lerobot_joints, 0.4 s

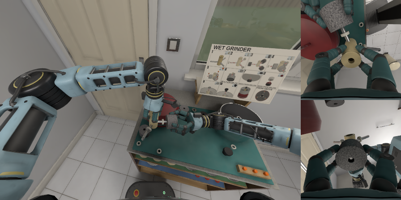R joints 68 70 -104 106 6 55 -29, 388 -113 1017, 0 100 0, -99 0 17, 50, tips 19 -32 130, 19 34 131, -19 35 131, -19 -33 131. L joints 96 16 -85 102 -83 95 -117, 388 -20 1070, 0 0 -100, -92 40 0, 18, tips 19 18 130, 19 -17 130, -19 -16 130, -19 16 130. Torso joints 743. Base. Camera 135 -3 1443, 68 -1 -73, -1 -100 0
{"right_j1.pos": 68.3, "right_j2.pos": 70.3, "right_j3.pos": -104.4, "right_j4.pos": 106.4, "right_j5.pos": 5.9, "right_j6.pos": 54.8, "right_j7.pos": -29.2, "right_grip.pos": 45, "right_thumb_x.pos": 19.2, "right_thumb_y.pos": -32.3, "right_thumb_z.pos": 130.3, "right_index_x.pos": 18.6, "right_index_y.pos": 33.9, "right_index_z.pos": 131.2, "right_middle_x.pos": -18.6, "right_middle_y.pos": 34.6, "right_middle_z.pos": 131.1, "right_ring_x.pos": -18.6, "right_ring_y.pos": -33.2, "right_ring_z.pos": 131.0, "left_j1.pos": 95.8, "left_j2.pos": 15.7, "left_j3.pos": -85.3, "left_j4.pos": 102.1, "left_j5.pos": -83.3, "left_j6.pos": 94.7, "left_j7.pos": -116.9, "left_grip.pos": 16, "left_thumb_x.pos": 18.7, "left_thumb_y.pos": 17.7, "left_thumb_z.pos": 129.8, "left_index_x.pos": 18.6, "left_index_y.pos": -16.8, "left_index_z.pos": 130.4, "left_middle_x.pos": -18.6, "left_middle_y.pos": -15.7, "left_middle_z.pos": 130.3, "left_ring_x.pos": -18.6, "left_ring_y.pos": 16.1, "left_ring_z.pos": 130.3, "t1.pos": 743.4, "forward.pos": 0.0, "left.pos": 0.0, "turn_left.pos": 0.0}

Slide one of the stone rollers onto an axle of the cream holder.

{"right_j1.pos": 67.1, "right_j2.pos": 66.6, "right_j3.pos": -103.1, "right_j4.pos": 108.6, "right_j5.pos": 7.0, "right_j6.pos": 48.9, "right_j7.pos": -30.0, "right_grip.pos": 31, "right_thumb_x.pos": 17.8, "right_thumb_y.pos": -4.0, "right_thumb_z.pos": 121.3, "right_index_x.pos": 20.6, "right_index_y.pos": -11.1, "right_index_z.pos": 111.2, "right_middle_x.pos": -16.6, "right_middle_y.pos": -10.5, "right_middle_z.pos": 111.6, "right_ring_x.pos": -16.6, "right_ring_y.pos": 9.8, "right_ring_z.pos": 113.0, "left_j1.pos": 95.9, "left_j2.pos": 15.7, "left_j3.pos": -85.2, "left_j4.pos": 102.1, "left_j5.pos": -83.2, "left_j6.pos": 94.8, "left_j7.pos": -116.8, "left_grip.pos": 3, "left_thumb_x.pos": 16.7, "left_thumb_y.pos": -6.5, "left_thumb_z.pos": 118.6, "left_index_x.pos": 25.6, "left_index_y.pos": 22.2, "left_index_z.pos": 104.4, "left_middle_x.pos": -11.6, "left_middle_y.pos": 22.3, "left_middle_z.pos": 104.2, "left_ring_x.pos": -11.6, "left_ring_y.pos": -21.9, "left_ring_z.pos": 104.3, "t1.pos": 743.7, "forward.pos": -0.1, "left.pos": -0.1, "turn_left.pos": 0.0}
